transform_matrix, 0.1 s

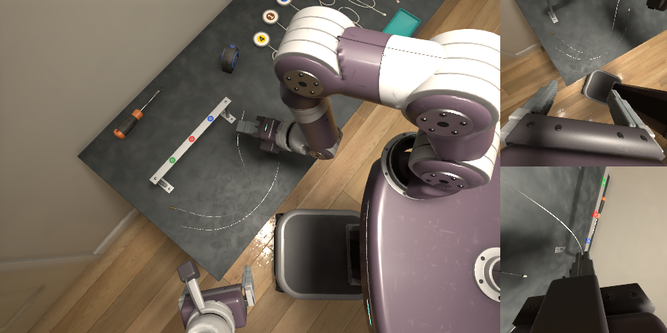R 385 -325 974, 75 -33 -57, 61 4 79, 1. L 417 26 1084, -2 -35 -94, -97 -21 10, 94. Camera 372 -48 1719, -1 -23 -97, -100 -2 1
right matrix: 0.239 0.614 0.752 0.385 0.944 0.036 -0.329 -0.325 -0.230 0.788 -0.571 0.974; gripper: 0.001
left matrix: 0.231 -0.973 -0.020 0.417 -0.912 -0.210 -0.352 0.026 0.338 0.099 -0.936 1.084; gripper: 0.094

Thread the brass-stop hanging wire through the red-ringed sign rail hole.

right matrix: 0.319 0.525 0.789 0.392 0.942 -0.082 -0.325 -0.317 -0.106 0.847 -0.521 0.980; gripper: 0.005
left matrix: 0.231 -0.973 -0.019 0.418 -0.912 -0.210 -0.353 0.026 0.340 0.099 -0.935 1.084
